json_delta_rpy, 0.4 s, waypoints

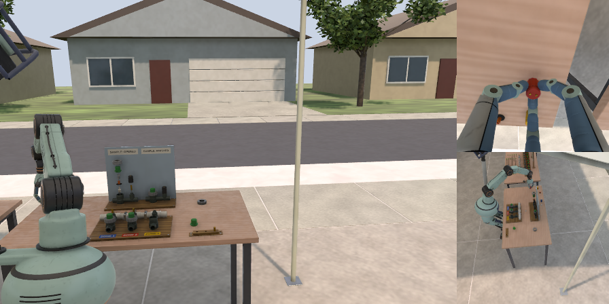R 524 295 52, 0 0 -100, 42 91 0, 19, tips 0 -17 146, 15 9 146, -16 9 146. Base. Camera -1206 -464 685, 97 -8 -23, -9 -100 -1

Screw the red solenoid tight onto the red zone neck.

{"arm": {"position": {"x": -60.6, "y": -127.2, "z": 40.4}, "rotation": {"roll": 0.0, "pitch": 0.5, "yaw": 15.3}, "grip": 0.03, "thumb": {"thumb_x": 0.0, "thumb_y": 9.5, "thumb_z": -4.4}, "index": {"index_x": -13.1, "index_y": -7.4, "index_z": -6.8}, "middle": {"middle_x": 12.1, "middle_y": -7.1, "middle_z": -6.6}}, "base": {"forward": -0.1, "left": 0.0, "turn_left": 0.0}}
